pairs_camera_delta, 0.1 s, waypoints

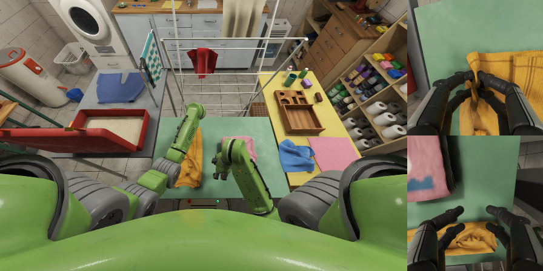R 75 167 675, -11 46 88, -9 88 -47, 40, tips 19 -28 146, 18 28 147, -18 28 147, -18 -28 147. L -128 -7 855, -37 43 82, 93 18 33, 1, tips 18 9 145, 18 -7 145, -18 -7 144, -18 8 144. Base. Head 0 62. Camera 1599, 0 -47 -88

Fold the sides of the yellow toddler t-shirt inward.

R: position x=+0 y=+0 z=+0 grip=-1 thumb thumb_x=+0 thumb_y=+1 thumb_z=+0 index index_x=+0 index_y=+0 index_z=+0 middle middle_x=+0 middle_y=+0 middle_z=+0 ring ring_x=+0 ring_y=+0 ring_z=+0 | L: position x=+2 y=-1 z=+0 rotation rx=-0.1 ry=+1.3 rz=-0.7 grip=-1 thumb thumb_x=+0 thumb_y=-2 thumb_z=-1 index index_x=+0 index_y=+3 index_z=-2 middle middle_x=+0 middle_y=+3 middle_z=-1 ring ring_x=+0 ring_y=-3 ring_z=-1 | base forward=+0 left=+0 turn_left=+0.0 | head pan=-0.6 tilt=-0.4
